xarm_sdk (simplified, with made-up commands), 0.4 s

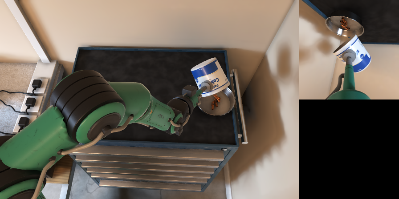R 75 -686 144, 15 -87 -47, 92 30 -25, 0. Camera -169 -228 880, 40 -32 -86, -67 -74 -3
arm.set_servo_cartesian([75.2, -686.2, 144.2, -152.5, 57.7, 131.7])
arm.set_gripper_position(0)

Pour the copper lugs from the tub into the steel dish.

arm.set_servo_cartesian([71.4, -685.7, 143.6, -157.6, 59.0, 125.9])
